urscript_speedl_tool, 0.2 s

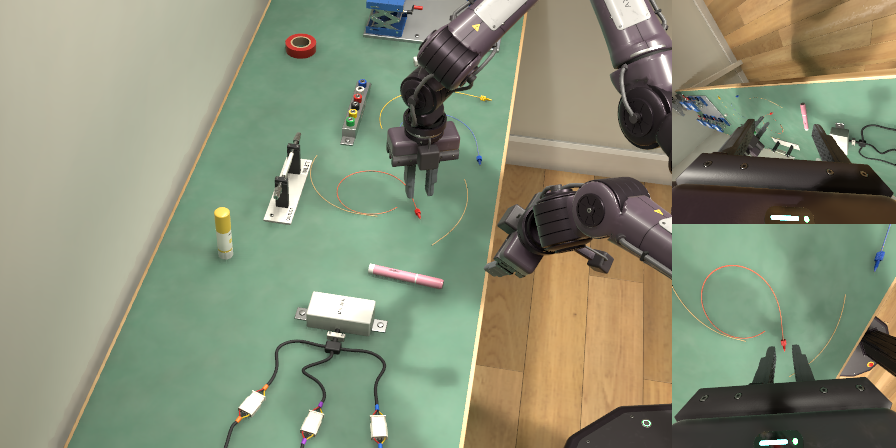R 144 1249 1412, 0 100 0, 98 1 19, 23. L 253 1122 1150, -17 78 61, -55 43 -71, 82. Camera 1305, 0 69 73, 100 0 0

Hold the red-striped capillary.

speedl(in_tool([-0.001, 0.003, 0.102, 0.00, 0.00, -0.02]), a=5) # right
rq_move(202) # right
speedl(in_tool([0.000, 0.000, 0.000, 0.00, 0.00, 0.00]), a=5) # left
rq_move(65) # left
